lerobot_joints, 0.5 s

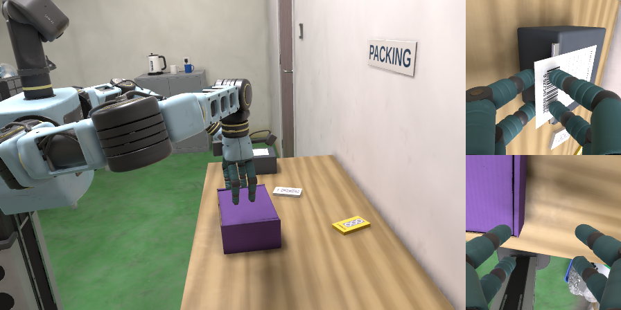R joints 108 44 -101 101 -77 89 -34, 475 -170 199, 0 0 -100, -1 -100 0, 60, tips 19 -38 131, 19 38 131, -19 39 131, -19 -38 131. L joints 95 71 -119 81 -78 23 -8, 618 437 79, 68 -15 -72, 70 -15 69, 10, tips 19 13 131, 19 -14 131, -19 -12 131, -19 14 131. Torso joints 651. Base. Camera 322 -915 548, 18 93 -33, 97 -21 -7
{"right_j1.pos": 108.1, "right_j2.pos": 44.1, "right_j3.pos": -101.5, "right_j4.pos": 101.3, "right_j5.pos": -77.4, "right_j6.pos": 88.5, "right_j7.pos": -33.9, "right_grip.pos": 54, "right_thumb_x.pos": 18.7, "right_thumb_y.pos": -38.1, "right_thumb_z.pos": 131.2, "right_index_x.pos": 18.6, "right_index_y.pos": 38.1, "right_index_z.pos": 130.9, "right_middle_x.pos": -18.6, "right_middle_y.pos": 38.8, "right_middle_z.pos": 130.8, "right_ring_x.pos": -18.6, "right_ring_y.pos": -37.8, "right_ring_z.pos": 130.7, "left_j1.pos": 95.2, "left_j2.pos": 70.7, "left_j3.pos": -118.6, "left_j4.pos": 81.3, "left_j5.pos": -78.1, "left_j6.pos": 23.1, "left_j7.pos": -8.2, "left_grip.pos": 9, "left_thumb_x.pos": 18.5, "left_thumb_y.pos": 12.8, "left_thumb_z.pos": 131.2, "left_index_x.pos": 18.6, "left_index_y.pos": -13.8, "left_index_z.pos": 131.1, "left_middle_x.pos": -18.6, "left_middle_y.pos": -11.9, "left_middle_z.pos": 131.5, "left_ring_x.pos": -18.6, "left_ring_y.pos": 13.8, "left_ring_z.pos": 131.3, "t1.pos": 651.1, "forward.pos": 0.0, "left.pos": 0.0, "turn_left.pos": 0.0}

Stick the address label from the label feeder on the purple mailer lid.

{"right_j1.pos": 108.1, "right_j2.pos": 44.1, "right_j3.pos": -101.5, "right_j4.pos": 101.4, "right_j5.pos": -77.5, "right_j6.pos": 88.4, "right_j7.pos": -33.9, "right_grip.pos": 54, "right_thumb_x.pos": 18.7, "right_thumb_y.pos": -38.2, "right_thumb_z.pos": 131.2, "right_index_x.pos": 18.6, "right_index_y.pos": 38.3, "right_index_z.pos": 130.9, "right_middle_x.pos": -18.6, "right_middle_y.pos": 38.4, "right_middle_z.pos": 130.8, "right_ring_x.pos": -18.6, "right_ring_y.pos": -38.1, "right_ring_z.pos": 130.7, "left_j1.pos": 95.4, "left_j2.pos": 70.6, "left_j3.pos": -118.6, "left_j4.pos": 81.4, "left_j5.pos": -78.3, "left_j6.pos": 23.2, "left_j7.pos": -7.9, "left_grip.pos": 0, "left_thumb_x.pos": 18.5, "left_thumb_y.pos": 4.2, "left_thumb_z.pos": 128.9, "left_index_x.pos": 18.6, "left_index_y.pos": -3.1, "left_index_z.pos": 128.0, "left_middle_x.pos": -18.6, "left_middle_y.pos": -0.2, "left_middle_z.pos": 127.8, "left_ring_x.pos": -18.6, "left_ring_y.pos": 3.1, "left_ring_z.pos": 128.3, "t1.pos": 651.1, "forward.pos": 0.1, "left.pos": 0.0, "turn_left.pos": 0.0}
